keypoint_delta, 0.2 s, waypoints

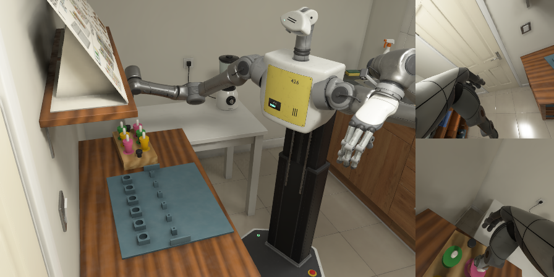R -416 834 1786, -5 99 -12, -34 10 94, 69, tips 12 9 134, 26 93 135, 7 94 135, -11 43 71. L 385 474 786, 0 100 0, 73 0 68, 104, tips 9 10 133, 25 -112 135, 7 -113 135, -11 -113 131. Base. Camera 1901, 1 49 87, 100 -2 0

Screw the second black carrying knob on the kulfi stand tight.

R501492494511502511491497493t500500500i500500500m500500500r500500499 L500500500500500500500500500 B500500500
